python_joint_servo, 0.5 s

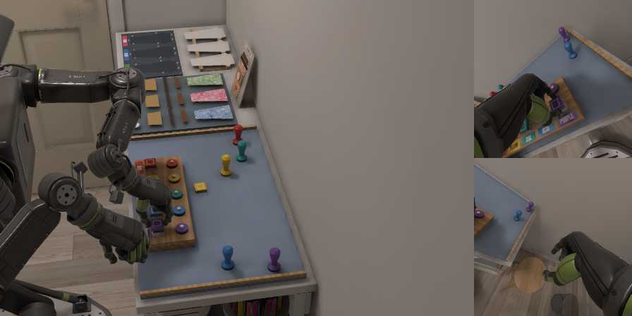R joints 107 99 -72 135 -93 89 -138, 325 -382 1029, 0 0 -100, 99 -13 0, 27, tips 15 18 124, 15 76 126, 6 43 74, -10 40 66, -22 39 59. L joints 89 -4 -92 102 52 -98 104, 397 -128 877, 1 0 -100, -100 1 -1, 16, tips 15 -24 124, 16 -66 126, 7 -45 63, -10 -42 56, -22 -42 51. Torso joints 334. Base. Camera 368 -1354 2046, 14 77 -62, 98 -17 1
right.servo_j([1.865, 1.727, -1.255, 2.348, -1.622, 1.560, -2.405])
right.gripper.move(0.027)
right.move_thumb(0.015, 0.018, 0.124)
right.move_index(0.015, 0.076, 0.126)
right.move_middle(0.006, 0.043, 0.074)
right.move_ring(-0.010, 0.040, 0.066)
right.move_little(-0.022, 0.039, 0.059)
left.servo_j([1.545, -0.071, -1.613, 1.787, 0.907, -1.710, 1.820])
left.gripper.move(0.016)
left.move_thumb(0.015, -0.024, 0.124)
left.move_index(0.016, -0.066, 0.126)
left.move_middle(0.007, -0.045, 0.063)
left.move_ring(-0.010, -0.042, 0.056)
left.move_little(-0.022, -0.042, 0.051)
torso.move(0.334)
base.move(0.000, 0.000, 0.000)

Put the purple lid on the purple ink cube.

right.gripper.move(0.026)
right.move_thumb(0.015, 0.018, 0.125)
right.move_index(0.016, 0.076, 0.126)
right.move_little(-0.022, 0.040, 0.059)
left.servo_j([1.528, -0.054, -1.641, 1.810, 0.860, -1.676, 1.816])
left.gripper.move(0.001)
left.move_thumb(0.017, -0.041, 0.120)
left.move_index(0.018, -0.051, 0.121)
left.move_little(-0.021, -0.042, 0.051)
